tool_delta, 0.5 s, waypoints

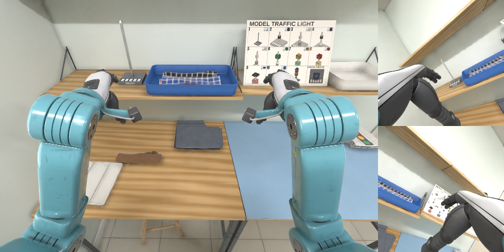R 204 240 396, 0 78 63, 29 -60 74, 96, tips 15 -12 123, 21 105 124, 4 107 125. L -192 240 397, 0 78 63, 30 60 -74, 96, tips 15 12 123, 22 -106 124, 4 -107 125. Base. Head 0 40. Camera 1557, 0 64 77, 100 0 0

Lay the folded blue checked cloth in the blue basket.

done
